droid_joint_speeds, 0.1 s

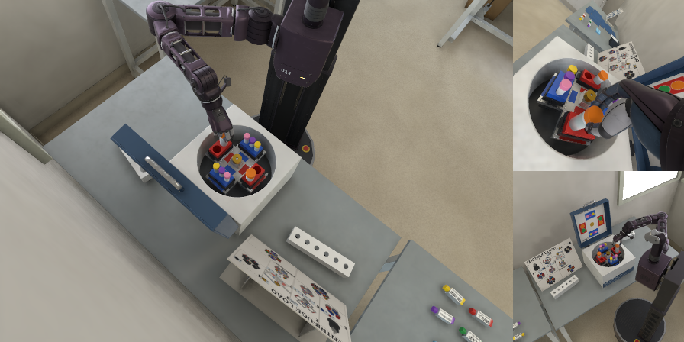R joints 100 70 -97 130 87 -53 9, 406 -148 995, 1 -1 -100, 61 80 0, 26, tips 12 18 104, 20 57 105, 5 57 106, -8 36 47, -18 35 43. Torso joints 646. Base. Camera 891 54 1932, -39 -5 -92, -35 93 10

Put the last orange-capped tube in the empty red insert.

[-0.11, 0.00, -0.15, -0.01, -0.21, 0.17, 0.02, 0.85, 0.000, 0.000, 0.000, 0.000, 0.000, 0.000, 0.000, 0.000, 0.000, 0.000, 0.000, 0.000, 0.000, 0.000, 0.000, 0.000, 0.000, 0.000, 0.00]
